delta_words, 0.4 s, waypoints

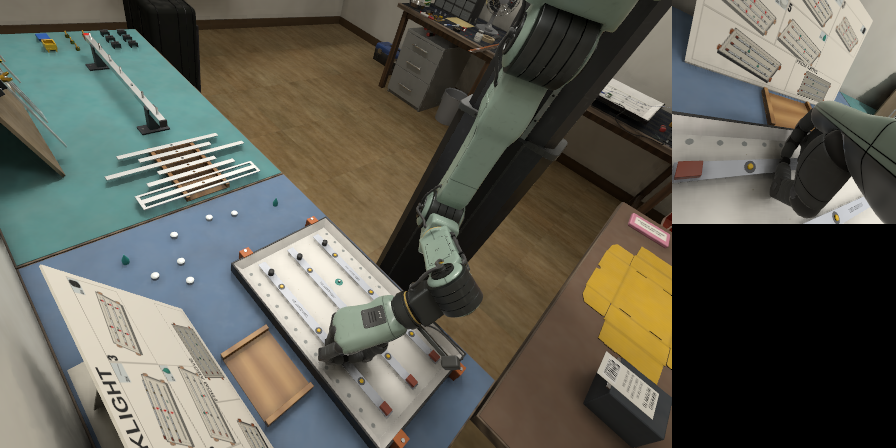R 170 650 277, -5 100 0, -99 -5 -14, 1, tips 23 41 128, 25 68 130, 8 52 81, -13 50 72. Base. Camera 1469, 17 70 69, 97 -23 0

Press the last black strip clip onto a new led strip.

R down 5 tipaway 0 close 1t500502499i500497499m500500501r500500500 B500500500
